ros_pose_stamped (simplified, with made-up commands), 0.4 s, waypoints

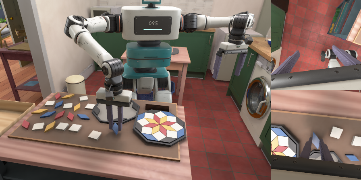R 570 -215 44, 0 0 -100, -31 -95 0, 28. L 350 360 166, 0 0 -100, 20 -98 0, 128. Base. Camera 1180 -199 545, -88 9 -48, 10 100 1
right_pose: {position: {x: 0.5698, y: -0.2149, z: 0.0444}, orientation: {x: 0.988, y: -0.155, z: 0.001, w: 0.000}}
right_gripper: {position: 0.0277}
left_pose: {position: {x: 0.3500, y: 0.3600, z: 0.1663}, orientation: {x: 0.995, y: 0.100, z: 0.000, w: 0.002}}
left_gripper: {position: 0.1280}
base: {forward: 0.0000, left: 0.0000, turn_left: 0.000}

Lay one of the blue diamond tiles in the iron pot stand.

right_pose: {position: {x: 0.4305, y: -0.2593, z: 0.0542}, orientation: {x: 0.932, y: -0.363, z: -0.001, w: 0.000}}
right_gripper: {position: 0.0230}
left_pose: {position: {x: 0.3502, y: 0.3598, z: 0.1664}, orientation: {x: 0.995, y: 0.100, z: 0.000, w: 0.002}}
base: {forward: -0.0002, left: 0.0000, turn_left: 0.000}
